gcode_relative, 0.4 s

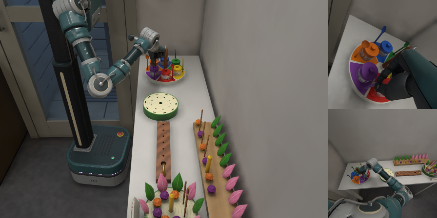R 394 0 121, 0 1 -100, 21 98 0, 0, tips 16 39 124, 17 54 125, 7 45 63, -10 43 56, -22 41 51. Base. Camera 560 -1229 841, -7 76 -64, 99 10 2

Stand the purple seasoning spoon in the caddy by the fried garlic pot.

G91 G1 X-0.7 Y0.0 Z-6.6 A-0.7 B0.0 C0.0 S0.0
